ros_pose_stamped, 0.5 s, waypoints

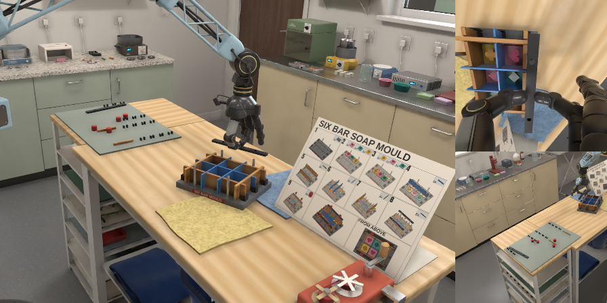R 696 -528 122, -1 -2 -100, 100 2 -1, 10, tips 0 -19 158, 30 95 176, 0 15 160, -30 95 176. Camera -442 -1201 681, 77 49 -40, 55 -83 5
pose: {position: {x: 0.6957, y: -0.5278, z: 0.1218}, orientation: {x: 0.699, y: 0.715, z: -0.009, w: 0.003}}
gripper: {position: 0.0102}
thumb: {thumb_x: 0.0000, thumb_y: -0.0186, thumb_z: 0.1582}
index: {index_x: 0.0303, index_y: 0.0951, index_z: 0.1762}
middle: {middle_x: 0.0000, middle_y: 0.0148, middle_z: 0.1603}
ring: {ring_x: -0.0303, ring_y: 0.0952, ring_z: 0.1764}

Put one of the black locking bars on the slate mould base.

pose: {position: {x: 0.6921, y: -0.5262, z: 0.0943}, orientation: {x: 0.699, y: 0.715, z: -0.010, w: 0.003}}
gripper: {position: 0.0000}
thumb: {thumb_x: 0.0000, thumb_y: -0.0113, thumb_z: 0.1539}
index: {index_x: 0.0303, index_y: 0.0947, index_z: 0.1764}
middle: {middle_x: 0.0000, middle_y: 0.0034, middle_z: 0.1540}
ring: {ring_x: -0.0303, ring_y: 0.0951, ring_z: 0.1764}
